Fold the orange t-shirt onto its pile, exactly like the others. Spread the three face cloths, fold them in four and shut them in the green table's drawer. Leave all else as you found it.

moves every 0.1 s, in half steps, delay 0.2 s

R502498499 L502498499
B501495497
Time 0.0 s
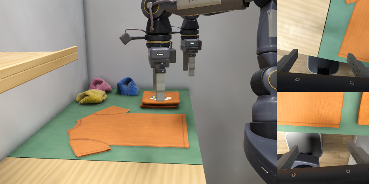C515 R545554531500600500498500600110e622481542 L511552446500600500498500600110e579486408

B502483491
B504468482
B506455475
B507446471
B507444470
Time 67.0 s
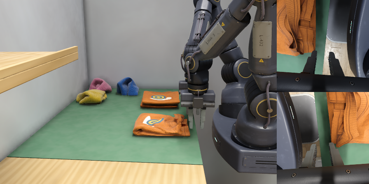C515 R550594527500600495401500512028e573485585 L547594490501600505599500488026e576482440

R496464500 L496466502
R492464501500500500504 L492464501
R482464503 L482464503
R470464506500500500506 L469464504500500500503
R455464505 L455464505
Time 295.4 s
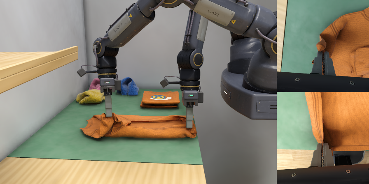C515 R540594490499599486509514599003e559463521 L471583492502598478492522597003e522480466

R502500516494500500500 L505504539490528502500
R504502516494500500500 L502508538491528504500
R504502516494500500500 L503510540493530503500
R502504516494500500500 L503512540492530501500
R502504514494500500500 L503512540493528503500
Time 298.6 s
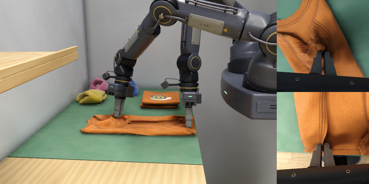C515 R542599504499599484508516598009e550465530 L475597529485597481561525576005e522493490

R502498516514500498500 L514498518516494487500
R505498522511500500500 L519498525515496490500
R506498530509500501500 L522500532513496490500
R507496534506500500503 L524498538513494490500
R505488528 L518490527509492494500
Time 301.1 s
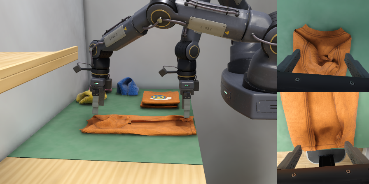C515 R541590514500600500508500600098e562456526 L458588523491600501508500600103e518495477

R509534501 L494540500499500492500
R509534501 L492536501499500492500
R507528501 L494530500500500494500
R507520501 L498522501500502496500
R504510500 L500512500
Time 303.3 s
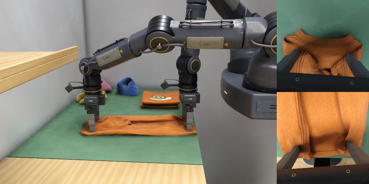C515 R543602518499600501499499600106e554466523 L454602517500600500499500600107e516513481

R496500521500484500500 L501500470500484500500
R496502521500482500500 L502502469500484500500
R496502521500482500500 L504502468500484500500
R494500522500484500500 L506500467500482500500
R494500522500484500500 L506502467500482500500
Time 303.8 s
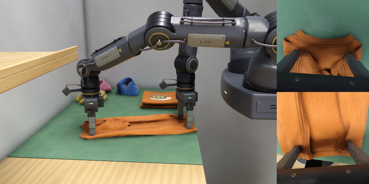C515 R541602523500600501484499599106e551466527 L453602510500600500485500599106e515511475

R492502523500482500500 L508502467500482500500
R492502523500480500500 L510502466500482500500
R490502523500480500500 L509502464500480500500
R490502523500480500500 L512502465499480498500
R490500523500480500500 L514502466500480500500
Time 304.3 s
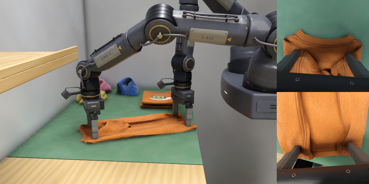C515 R539602529500600501468499595106e548466533 L455602501500600500468500595106e515506468

R490500523500480500500 L516502465500480500500
R488502524500480500500 L521502466500480500500
R489502522500482500500 L520502468500480500500
R494502513500488500500 L514502481
hold
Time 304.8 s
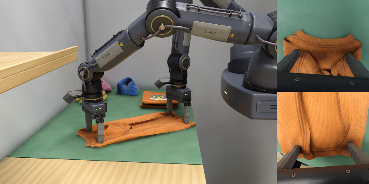C515 R536602535500600501452499587106e546466540 L458602492500600500451500587106e516500462

hold
L503502501
hold
R496502506500496500500 L508502493499494498500
R491502515499488498500 L516502481499486498500
R489500520497482499500 L523502471500482500500
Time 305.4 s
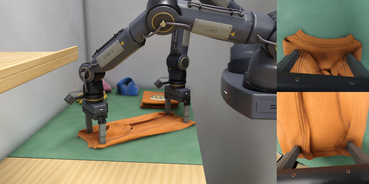C515 R535602536500600501448499585106e545466542 L459602490500600500448500585106e516498460

R487502522498480501500 L528502469500480500500
R487502520500480500500 L531502470500478500500
R487502520500478500500 L533502469500478500500
R487502520500478500500 L534502471499478498500
R487502520500478500500 L537502474499480498500
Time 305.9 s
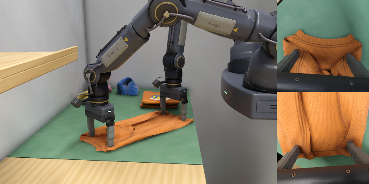C515 R532602541500600500435500576106e543466549 L465602483500600500434500575106e517493456

R489502520500480500500 L540502475500480500500
R490500519500480500500 L540502475500480500500
R490502517500480500500 L540502477499480498500
R487502516500480500500 L543502478499480498500
R489502515500480500500 L544502480500478500500
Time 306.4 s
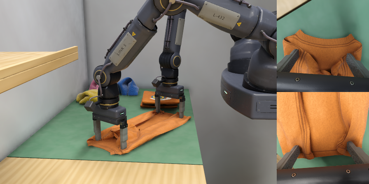C515 R529602546500600500421500561106e542467556 L474602476500600500421500561107e520486452

R491502515499480498500 L544500482500480500500
R490502513499480498500 L545502484499480498500
R488502513500480500500 L546502486497480499500
R489502511500482500500 L544500486498482501500
R491502510500482500500 L547502488500482500500
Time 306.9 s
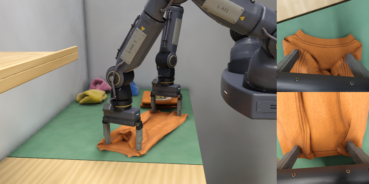C515 R525602550500600500411500546106e541468563 L485602471500600500411500545107e523479450

R491502510500482500500 L545502488500482500500
R490502508500482500500 L546502490499482498500
R490502506500484500500 L545502493499484498500
R491502506500484500500 L542500492500484500500
R493502505499484498500 L542502492500484500500
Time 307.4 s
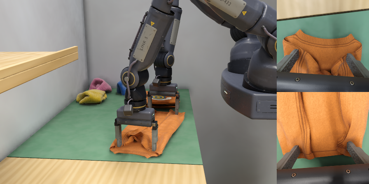C515 R523602552500600500405500531106e540468567 L496602468500600500404500530107e526473452

R493502505499484498500 L541502494500486500500
R493502503500486500500 L537500496499486498500
R493502503500486500500 L535502497499486498500
R494502502500488500500 L535502497500488500500
R494502502500488500500 L534502499500490500500
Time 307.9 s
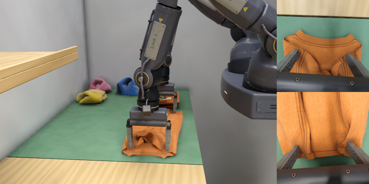C515 R520602553500600500401500517106e540470572 L506602466500600500401500516107e528469455

R496502500500490500500 L525502498500492500500
hold
L506502500
hold
hold
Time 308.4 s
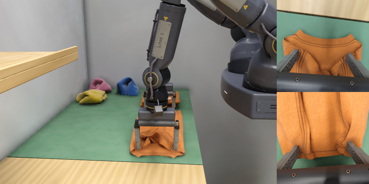C515 R519602554499600500400499510106e540470573 L511602466500600500400500509106e529468457

R502492499 L503492501
R502482499 L503480501
R502474499 L503472503
R501468497499498498500 L502468504500502500500
R501470497 L502470506
R499476498500498500500 L502474506500502500500
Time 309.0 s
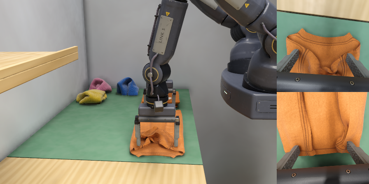C515 R519598554500600500400500509106e542468575 L511598466500600500400500509107e531465456

R498480496500494500500 L505480507500506500500
R495480493500490500497 L508482510500510500497
R493482492499484498500 L512482514498514501500
R489484489499480498500 L516482517498518501500
R487484488498476501500 L516484519498524501500
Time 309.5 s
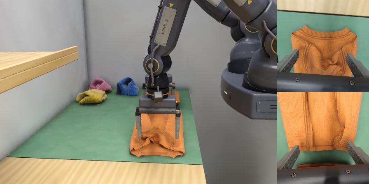C515 R518592552501600500400501503106e545464578 L512592468500600500401500515107e534460456

R483484485498472501489 L520484522498526501500
R482484483497470499500 L522484523498528501489
R484486483497468499494 L521484526498530501483
R482488483498466501500 L523486530498534501500
R482488482498464501494 L525488531498534501494
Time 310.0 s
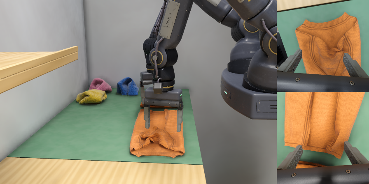C515 R514588549502600498402502479087e545465581 L517588473499600498407500537087e538456460

R484490481497464499500 L525490531498534501500
R484490481497464499494 L524490531498534501494e509494516
R485492480497466499500 L522492532498534501500
R488494481498468501495 L521494530498532501495
R491496482498470501500 L521496530498530501500
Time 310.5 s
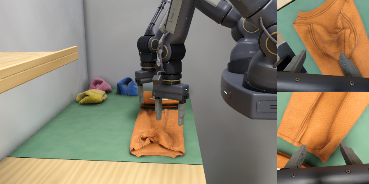C515 R509585544503600497415501448075e544468583 L523585482498600497423500564075e541452466

R492496481497472499494 L517498532500528500495
R495498483497472499500 L516498534500528500500
R497500482498474501494 L517500536501528502494
R497500482500474500500 L516500539501530502500
R495500478499472498494 L517500543498532501493
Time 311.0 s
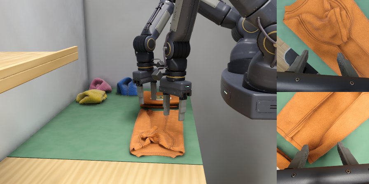C515 R506585539505600496432500427058e541472584 L527585490496600497444501583059e543452472

R495500478499472498500 L516500545498532501500
R498500479499472498494 L518502549501532502495
R498500479498472501500 L516502550501532502500
R496502480498472501495 L515500548501530502494
R496502480499474498500 L515500548501530502500
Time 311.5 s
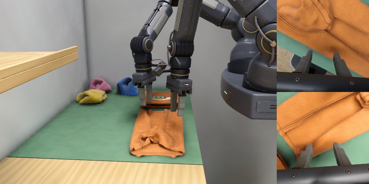C515 R505585534507600497453501412046e539476582 L531585502494600498471500596047e545452481

R498500479499476498495 L516502545500528500495e496510517
R499500481500476500500 L515502543500528500500e493510516
R500500483500478500496 L512500540501524502497e496508517
R498500486500480500500 L512500536501522502500e498508516
R499500487500484500500 L510500530501520502500e499508513
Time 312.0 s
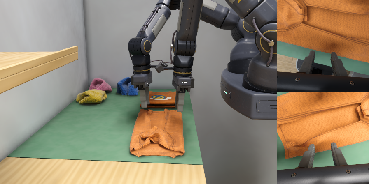C515 R504586529508600498475500403032e536479579 L535586515493600499497500600033e546454487

R500500489500488500500 L507500523500516500500e499506509
R499500492500490500500 L508500519500512500500e499506507
R500500496 L506500510
R501498497500498500500 L503500503500502500497
hold
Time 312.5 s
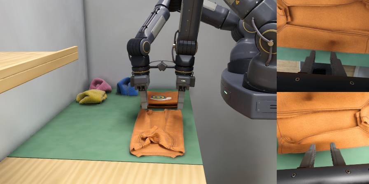C515 R503586526509600499488500401032e535481577 L537586522492600501512500599033e546455491

hold
hold
hold
hold
hold
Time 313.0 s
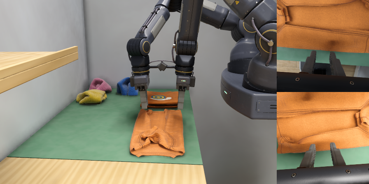C515 R503586526509600499488500401032e535481577 L537586522492600500512501599030e546456491

B500496500
B502485500
L501498502 B504470501
B505456501
B505446501
B505445501
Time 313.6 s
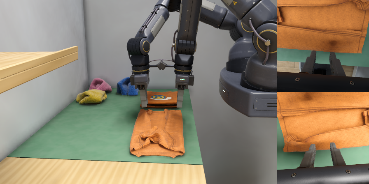C515 R503586533509600500488501401032e535481583 L536586530492600501512500599030e545456497

B506448501
B505458501
B503472501
B501487500
hold
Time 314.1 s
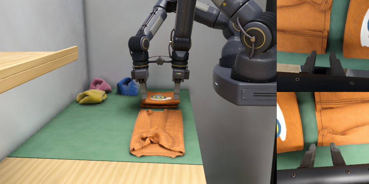C515 R503586560509600499489500401032e535481610 L537586557492600500512501599030e546455523

hold
hold
hold
hold
hold
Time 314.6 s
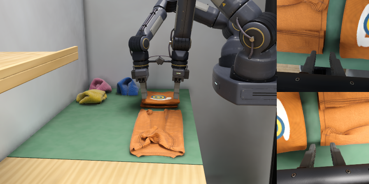C515 R503586561509600499489500401032e535481613 L537586558492600500512500599030e546455527

hold
R502512499 L501512497
R501526497 L500526496
R501536497 L500536494
R502540495 L501540493501500502500
R502542495 L501542491
